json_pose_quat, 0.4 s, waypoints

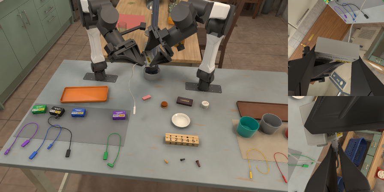R 348 -2 326, 42 62 -67, 38 54 75, 9. L 311 23 326, 20 -82 -54, 79 46 -40, 59. Camera 975 104 755, -72 -11 -69, -15 99 0
{"right": {"position": [0.348, -0.002, 0.326], "rotation": [0.118, 0.273, 0.871, 0.392], "gripper": 0.009}, "left": {"position": [0.311, 0.023, 0.326], "rotation": [0.293, 0.356, 0.801, -0.381], "gripper": 0.059}}

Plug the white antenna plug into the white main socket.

{"right": {"position": [0.354, -0.010, 0.326], "rotation": [0.130, 0.280, 0.870, 0.385], "gripper": 0.000}, "left": {"position": [0.307, 0.027, 0.322], "rotation": [0.279, 0.351, 0.810, -0.379], "gripper": 0.050}}
